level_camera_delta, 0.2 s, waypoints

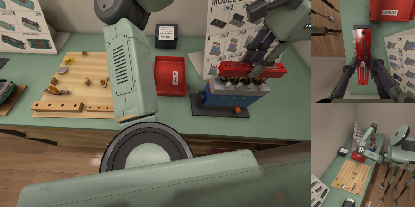R 255 231 241, 6 100 -2, 5 1 100, 31. Base. Head -8 61. Camera 450, 0 88 48, 100 0 0

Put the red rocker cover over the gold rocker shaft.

R499511501500499501469 B500500500
